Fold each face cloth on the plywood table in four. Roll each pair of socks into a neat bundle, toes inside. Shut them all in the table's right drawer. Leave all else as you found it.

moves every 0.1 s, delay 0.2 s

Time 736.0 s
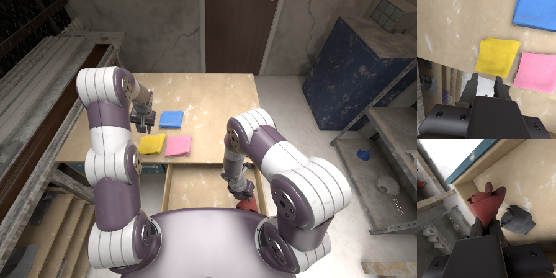C555 R544700308541590487415543530015e523578309 L425665380474596508596526500035e445562325 E500555

R509515489499484497500
R510522491499487497500
R510528493500491496500
R508527496500493497500e492531503
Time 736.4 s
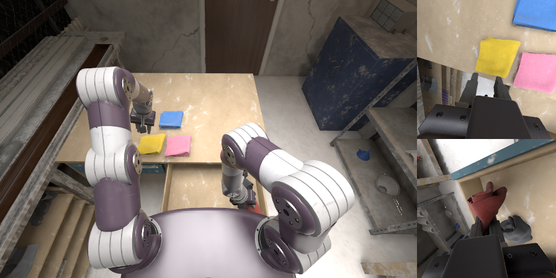C555 R548706303547588496412547509015e521585303 L425665380474596508596526500035e445562326 E500555

R505521498500495499500e493524506 Le500502500
R502512498
R500503499501499500500
hold
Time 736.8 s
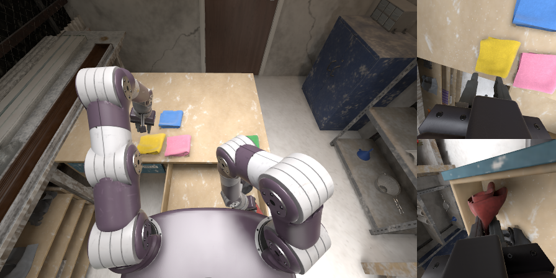C555 R551716301551586500414551499015e518597304 L425665380474596508596526500035e445561325 E500555

hold
hold
hold
hold
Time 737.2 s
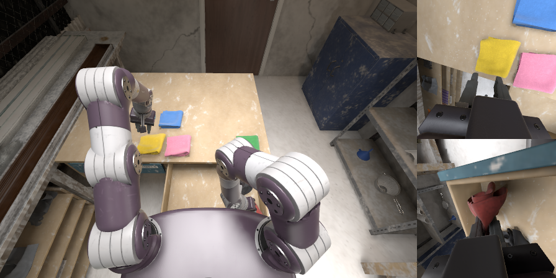C555 R551718301551586501414551499015e518599304 L425665380474596508596526500035e445561325 E500555

R501500500
hold
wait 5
R500502499
R500506499
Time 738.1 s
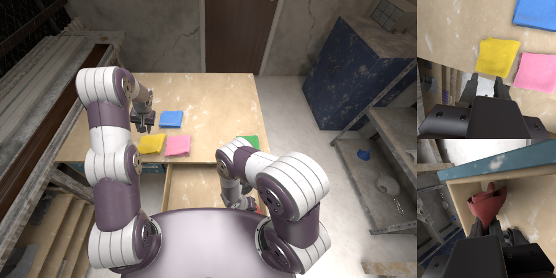C555 R551718301551586501414551499015e518599304 L425665380474596508596526500035e445561325 E500555

R501510500
R501513500499500501500
R500514499500499502500
R499514499500499502500
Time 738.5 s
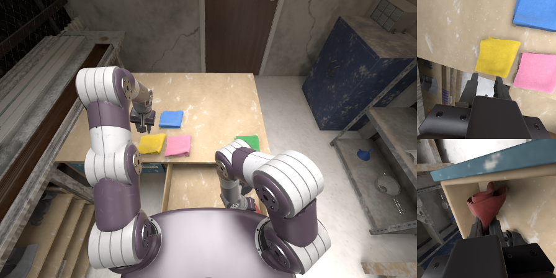C555 R551721301552586501414552499015e518602304 L425665380474596508596526500035e445561325 E500555

R498514499500500503500e502512504 Le500501501
R498514499500500505500e504510504 Le500501502
R497514499500499506500
R497513500500499506500
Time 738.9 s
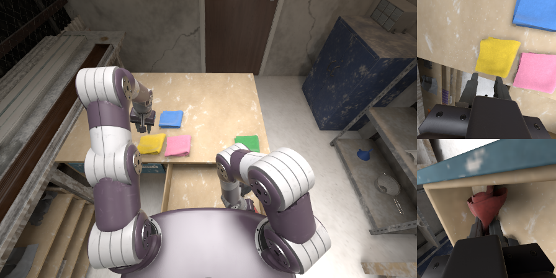C555 R551728301548587500413548499015e519608306 L425665380474596508596526500035e445561325 E500555

R499511499500500505500
R499508499500500504500e505506503
R499504499
hold
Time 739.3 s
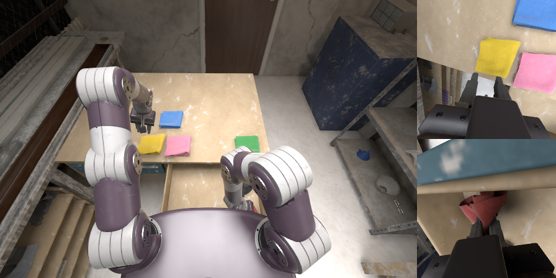C555 R550734301542591500409542498015e522612306 L425665380474596508596526500035e445562325 E500555

hold
hold
R497501500501500504517
R494502500500500508500
R496501499500500506500
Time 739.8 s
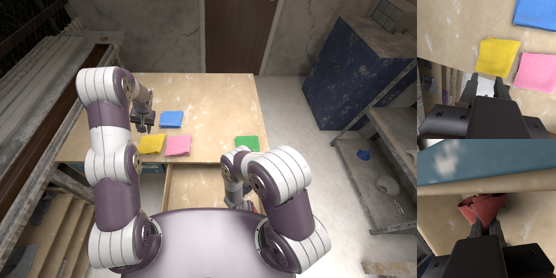C555 R550734301541591500409541498015e522612307 L425665380474596508596526500035e445561325 E500555

hold
hold
hold
hold
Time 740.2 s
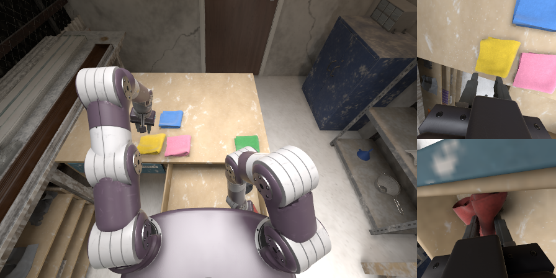C555 R548734301535594501406535499032e525611305 L425665380474596508596526500035e445561325 E500555

hold
R496501499500500504515e504498502
R493501499500500507500e508497500
R495500499500500506500
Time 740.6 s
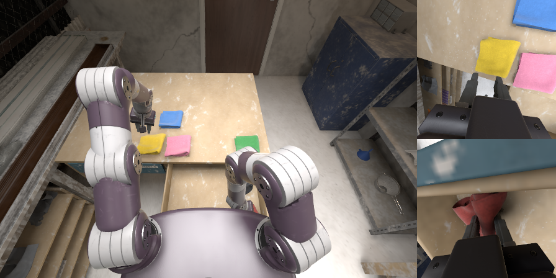C555 R548735301534594501406534498033e525611305 L425665380474596508596526500035e445562325 E500555

hold
hold
hold
hold
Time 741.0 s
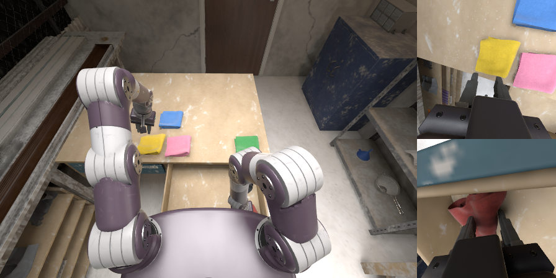C555 R546735301528596501404528498048e527610304 L425666380474596508596526500035e445562326 E500555

R499496500
R497490499
R495484499e492486504 Le501501500
R495481499e490482507 Le501501500
R495479500
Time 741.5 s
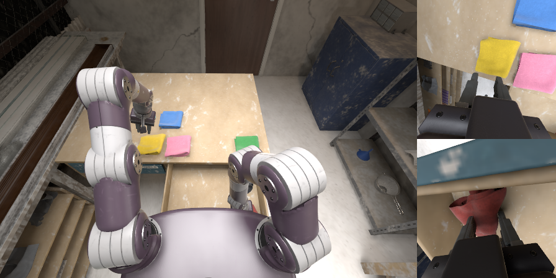C555 R545732301527596501404527499048e527608304 L425666380474596508596526500035e445562325 E500555

R495478500
R495478500
R496479501
R497483500
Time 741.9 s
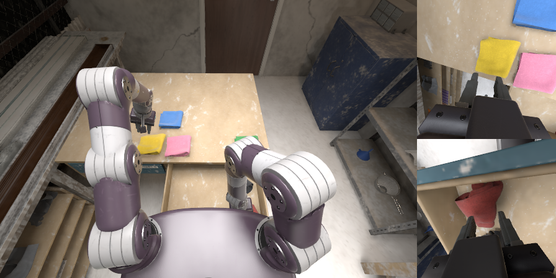C555 R542723301527596501404527498047e524599305 L425665380474596508596526500035e445562325 E500555

R498488500
R499494500
hold
hold
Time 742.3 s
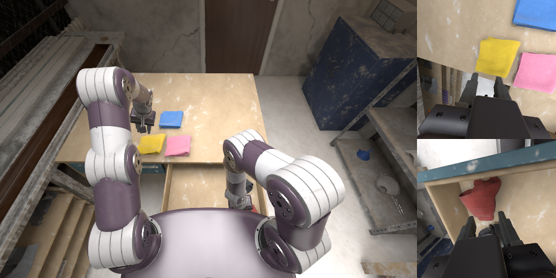C555 R541716302527596501404527498047e522592305 L425665380474596508596526500035e445562326 E500555

R499492502501504499505
R496484506501508499500
R494476510502511499500
R493471513503515499500
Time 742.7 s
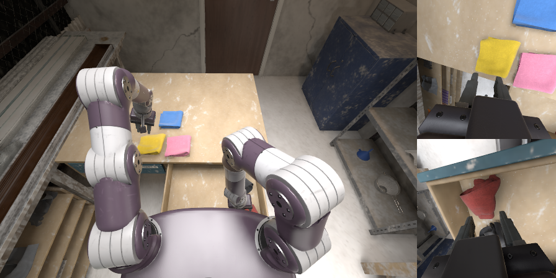C555 R540714303528596500404528503052e521590306 L425665380474596508596526500035e445562325 E500555

R492471515503517499500
R492475515503517499500
R491480514503517499503
R491484514503517499500
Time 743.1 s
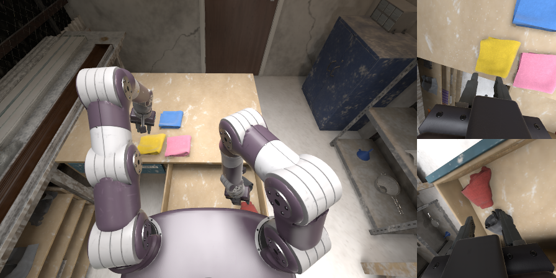C555 R537702309528596498407528525052e519579310 L425665380474596508596526500035e445562326 E500555

R492487514504516499494
R492490515505516500500
R491491515505516500500
R492491514504516500500
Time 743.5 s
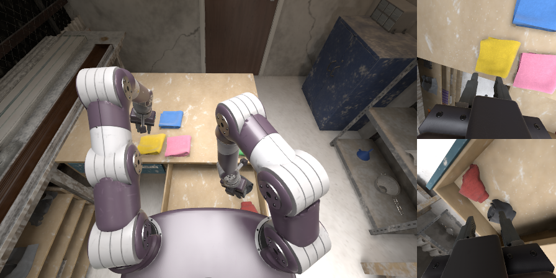C555 R533696316528596496417527548050e517571314 L425665380474596508596526500035e446562325 E500555

R491492514505516501500
R491493514505516501500
R491494515505516500500
R491494515505517500500
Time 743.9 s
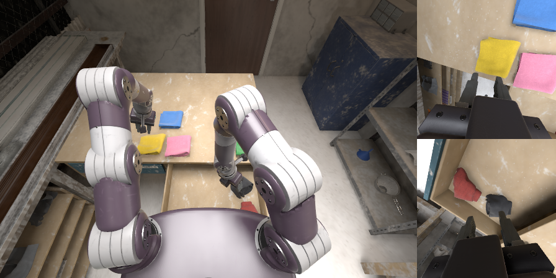C555 R528692323527596496431522569050e517568316 L425665380474596508596526500035e445562325 E500555

R491494515505517501500
R491495514505516501500
R490495514505516501500
R491495514504516500500
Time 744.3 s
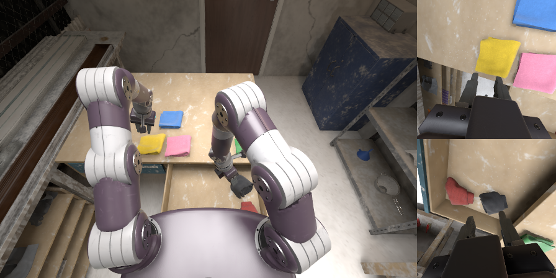C555 R524690330525597496451516586050e517566317 L425665380474596508596526500035e445562325 E500555

R490495515504516501500
R489496514504516501500
R489496514503516501500
R489496513502516502500
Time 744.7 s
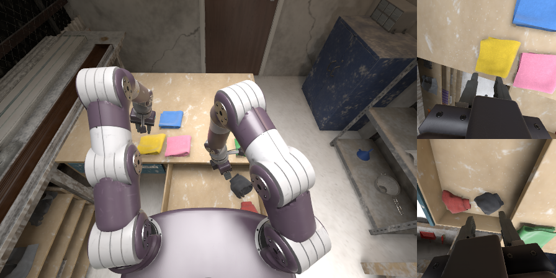C555 R520688336523597497474510596050e517566317 L425665380474596508596526500035e445562325 E500555

R488495513503516502500
R488495513503516502500
R487496514503516502500
R487496514503516502500
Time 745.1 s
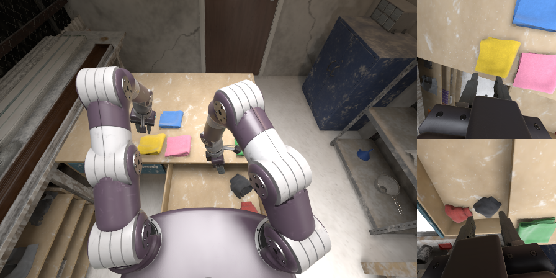C555 R514686342521598495498506600050e516566318 L425665380474596508596526500035e445562325 E500555

R487496514503517502500
R487496514502517502500
R487496514502516502500
R487497513503516502500
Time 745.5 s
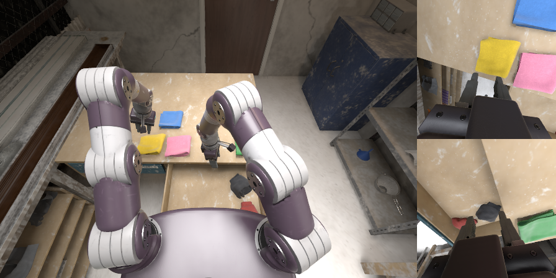C555 R508685349516598494523502597050e516568320 L425665380474596508596526500035e446562325 E500555

R486497513503516503500
R486498513503516503500
R487498513503517502500
R487498513503517502500
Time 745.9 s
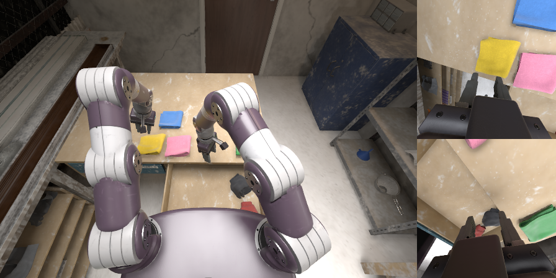C555 R502684355512599494546500589050e515570321 L425665380474596508596526500035e446562325 E500555

R487499512502516502500
R487499512502516503500
R487499512502516504500
R487500512501516504500
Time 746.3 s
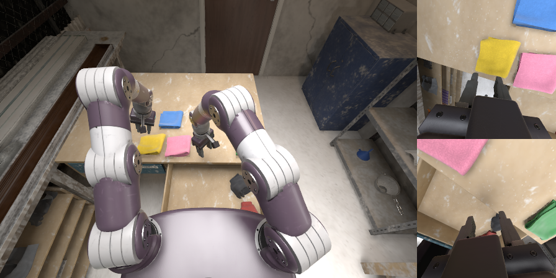C555 R496683361508600495567499574050e514573323 L425665380474596508596526500035e446561325 E500555

R487500511500517504500
R487500511500516504500
R486500512501516504500
R487500511501517504500
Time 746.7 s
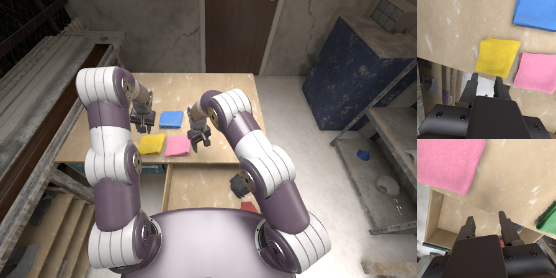C555 R490683367501600494584502555050e513577324 L425665380474596508596526500035e446561325 E500555

R487500511501516504500
R487501511501516504500
R487502511501517504500
R487501511501516505500
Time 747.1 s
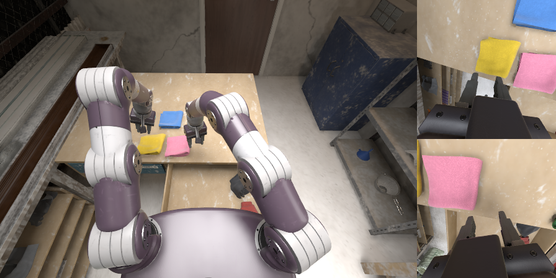C555 R484684372494600496594507533050e512581326 L425665380474596508596526500035e446561325 E500555

R486502510501516505500
R487502510501516504500
R490501508500513503500
R493501505500509502500
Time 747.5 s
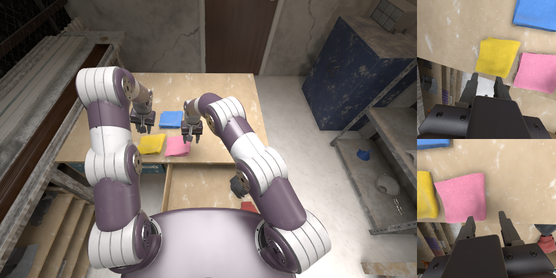C555 R478685377488599499599513508050e511586328 L425665380474596508596526500035e446561325 E500555

R497500502501505502500
R500499500
hold
hold
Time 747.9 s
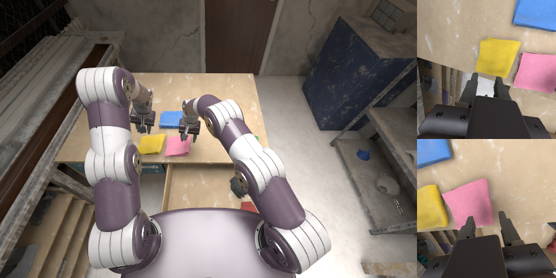C555 R475686379485599501599515496050e511589328 L425665380474596508596526500035e446561325 E500555

hold
hold
R501499498
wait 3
R501503499
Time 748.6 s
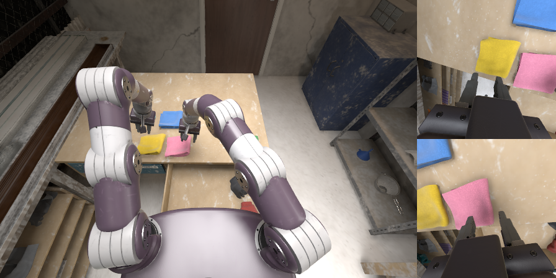C555 R475686379484599501599516496050e511588328 L425665380474596508596526500035e446561325 E500555

R501509500500500499500
R501514500
R500518500500500499500
R500520500500500498500
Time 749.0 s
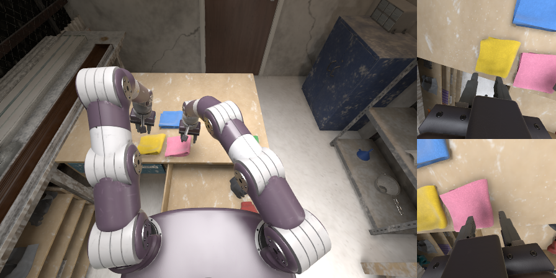C555 R475689380485599500599515496050e510590328 L425665380474596508596526500035e446561325 E500555

R499520500
R499520500
R500519500501500500500
R500515499
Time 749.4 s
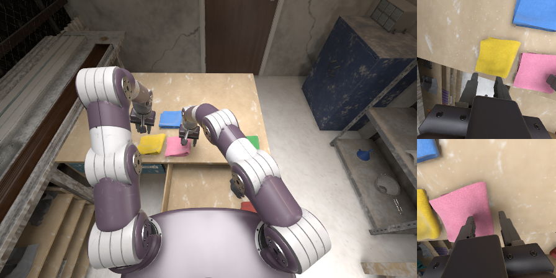C555 R474698380488599500599512496050e509599329 L425665380474596508596526500035e446561325 E500555

R500511499
R501505499
hold
hold
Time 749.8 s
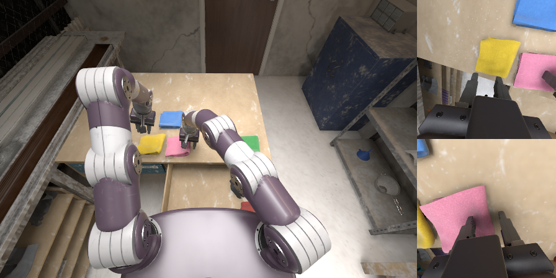C555 R474704380488599501599513496049e508606330 L425665380474596508596526500035e446561325 E500555

R498502499500500501487
R496502499500500503500
R497501499
hold
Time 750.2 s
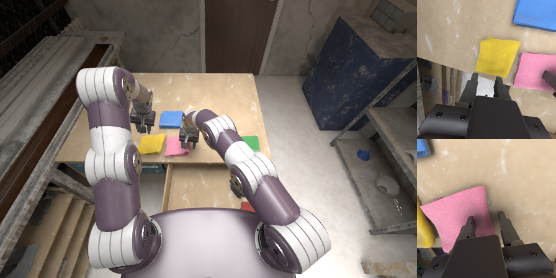C555 R473704381486599501599515496037e508606330 L425665380474596508596526500035e445562325 E500555

hold
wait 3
R497502498500500504490
R495502498500500506490
R497501498500500504494
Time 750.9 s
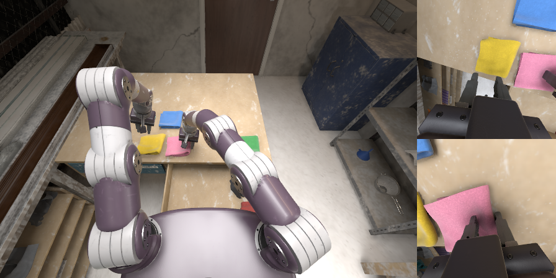C555 R472704381484599501599516497036e509606330 L425665380474596508596526500035e445562325 E500555

hold
hold
hold
hold
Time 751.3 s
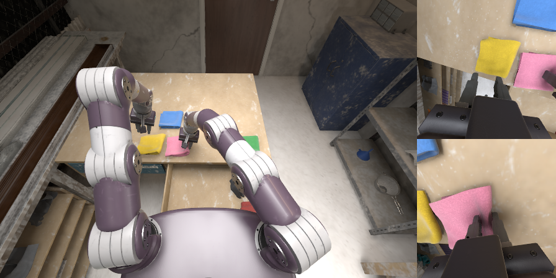C555 R471703381478598501598522497025e509605330 L425665380474596508596526500035e445562325 E500555

R498501498500500505490
R495500498500500509490
R497500498500500507492
R500501498500500503492
R501501498500500501492
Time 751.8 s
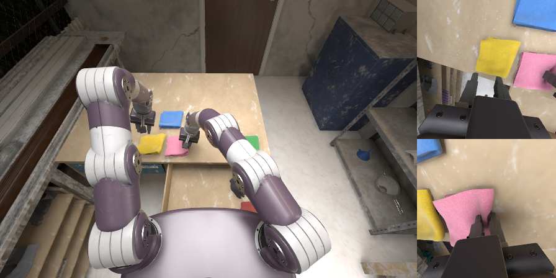C555 R469703381472596502596528497017e511604331 L425665380474596508596526500035e445562325 E500555

R501502498499500500494
R501502498499500500495
R502502498500500500495
R502502498500500500495
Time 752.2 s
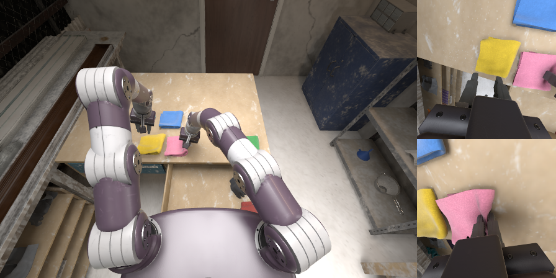C555 R469703381469595501595531496010e511604331 L425665380474596508596526500035e446562325 E500555

R501502498500500500495
hold
R502501498
R502498498500500501500
R502493498500500503500
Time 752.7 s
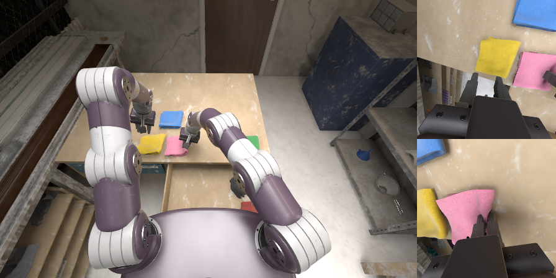C555 R469703381469595502595531497009e511604331 L425665380474596508596526500035e446562325 E500555

R501487498500500505500
R499481498500500506500
R498478498500500507500
R497479498500500507500
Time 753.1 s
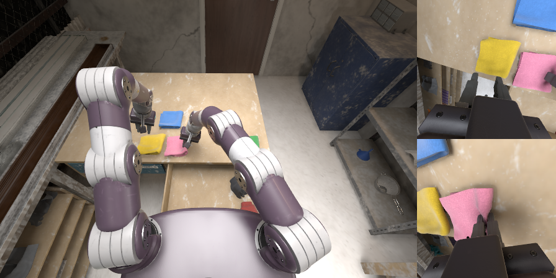C555 R469700380465594502594535497009e513601331 L425665380474596508596526500035e446562325 E500555

R497484498499500506500
R497488499499499505500
R498493499
R500497499500500501500
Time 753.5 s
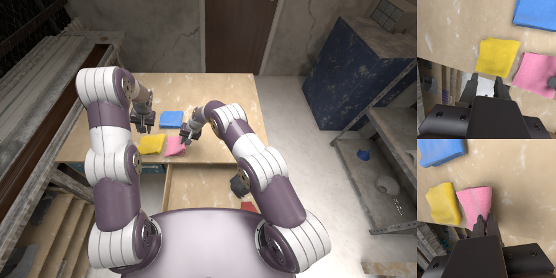C555 R468692380457590502590543497009e515594331 L425665380474596508596526500035e446561325 E500555

hold
hold
hold
R499492499500500502500
R498483498500500503500
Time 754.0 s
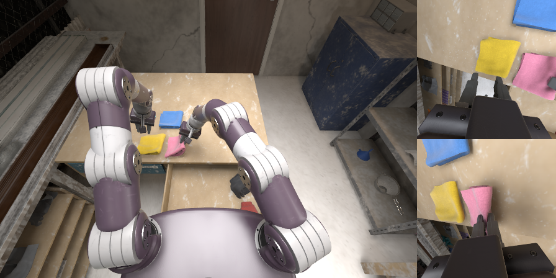C555 R467691380455589501589545497009e515593331 L425665380474596508596526500035e446561325 E500555

R498475497500500504500
R498469496500500505500
R499467490500500505500
R500469484500500504500
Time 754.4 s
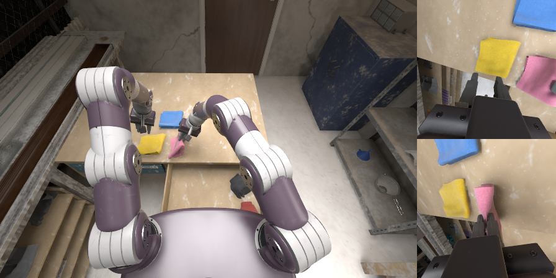C555 R466683379452587502587549497009e516588330 L425665380474596508596526500035e446561325 E500555

R501480478500499503500
R502491473
R502498469
R501500466e496484491 Le501501501
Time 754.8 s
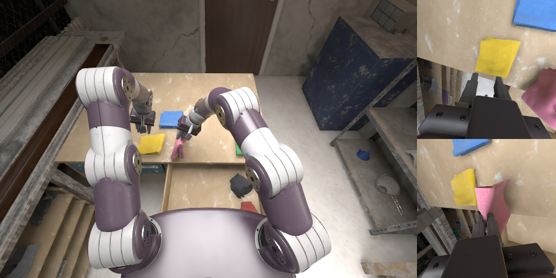C555 R466672372447585502585553497009e517576325 L425665380474596508596526500035e446561325 E500555

R502501464500499500500
R502502463
R502502465499498500500
R502503467
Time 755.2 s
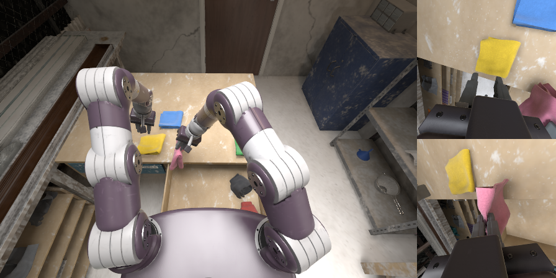C555 R466673358447585502585553498009e516569320 L425665380474596508596526500035e446562325 E500555

R502507468
R502511469500499501500
R502514470
R502516471
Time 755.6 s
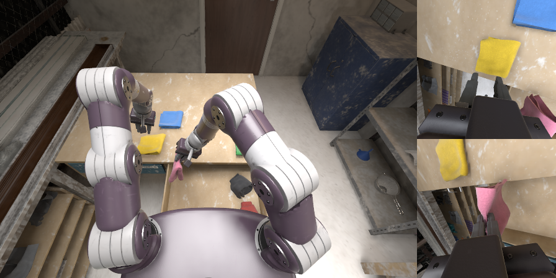C555 R466676344448585501585552499009e515565314 L425665380474596508596526500035e446562325 E500555

R502515477500499500500
R502511484
R502505491
hold
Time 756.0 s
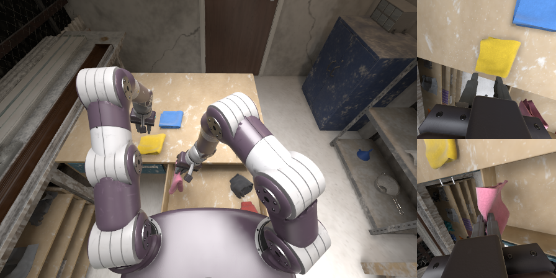C555 R466682334447585500585553500009e513568311 L425665380474596508596526500035e446562325 E500555

hold
hold
hold
hold
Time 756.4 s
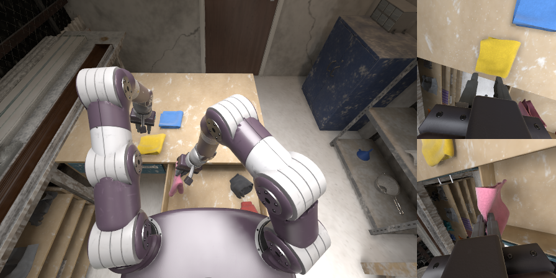C555 R467683332447585500585553500009e512569310 L425665380474596508596526500035e446562325 E500555

hold
hold
hold
hold
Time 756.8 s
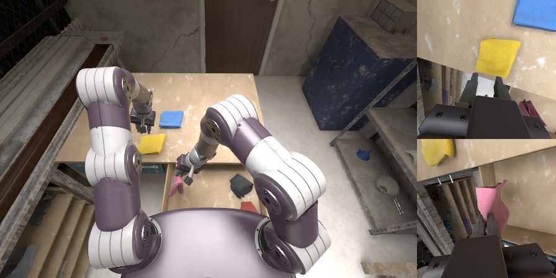C555 R467683332448585500585552500009e512569310 L425665380474596508596526500035e446562325 E500555

hold
hold
hold
hold
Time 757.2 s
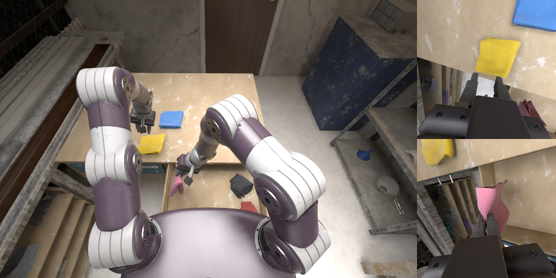C555 R467683332448585500585552500009e512569310 L425665380474596508596526500035e446562325 E500555

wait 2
R500501494
R500504487
R500506481
R501509478
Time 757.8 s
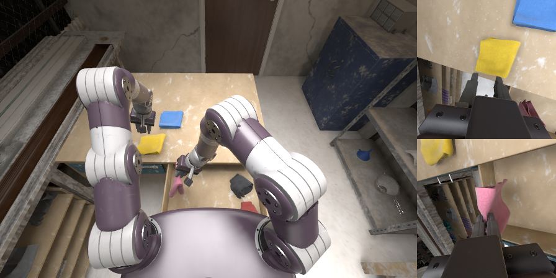C555 R467684331448585500585552500009e512570310 L425665380474596508596526500035e446562325 E500555

R501511477
R500512477
R500513478
R500513479
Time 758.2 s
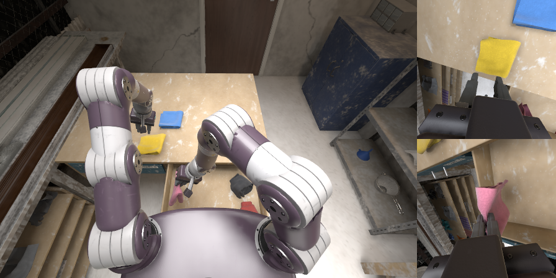C555 R466689322448585500585552500009e510572306 L425665380474596508596526500035e446562325 E500555

R500515480
R498516481e491515495
R496518481e487516496
R494519482e488518493 Le500500500
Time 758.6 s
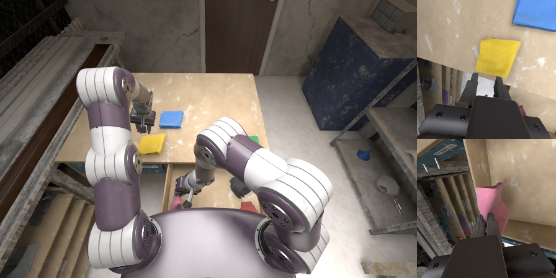C555 R466695313448585500585552500009e508577302 L425665380474596508596526500035e446562326 E500555

R492518486
R490516489
R486514492
R481512495
